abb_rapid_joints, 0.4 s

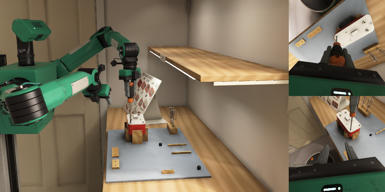R joints 106 64 -92 138 -76 43 1, 419 -96 252, 20 74 -64, 96 -27 -1, 46. L joints 125 18 -110 97 -57 81 32, 534 20 263, 0 1 -100, 61 79 1, 33. Torso joints 606. Base. Camera 595 -1499 577, 0 98 -21, 100 -1 -1
T_ROB_R: MoveAbsJ [106.4,63.7,-91.5,138.1,-75.8,43.4,0.9], vmax, fine, tool0;
T_ROB_R: g_MoveTo 46.4;
T_ROB_L: MoveAbsJ [125.5,18.3,-109.8,96.9,-57.3,80.6,31.9], vmax, fine, tool0;
T_ROB_L: g_MoveTo 32.5;
Set_torso [606.4];
Set_base [0.0,0.0,0.0];

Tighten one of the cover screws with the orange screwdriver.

T_ROB_R: MoveAbsJ [106.4,63.7,-91.5,138.1,-75.8,43.4,0.8], vmax, fine, tool0;
T_ROB_L: MoveAbsJ [118.9,20.0,-102.0,97.0,-63.2,85.8,-21.0], vmax, fine, tool0;
T_ROB_L: g_MoveTo 22.7;
